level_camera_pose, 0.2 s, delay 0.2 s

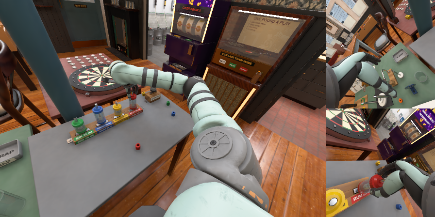R -122 395 525, 1 100 0, 25 0 97, 37, tips 12 12 104, 18 62 105, 3 61 105. L -482 231 28, 0 100 0, 79 0 -61, 81, tips 13 10 103, 18 -89 104, 3 -90 105. Base. Head -52 37. Camera 515, 7 67 74, 99 -11 0
R470599381501600500525500597037t500500500i500500500m500500500 L380558257500600500579500439081t500500500i500500500m500500500 B500500500 E500500

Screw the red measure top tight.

R469599381501600500472501596049t500495500i500505500m500507500
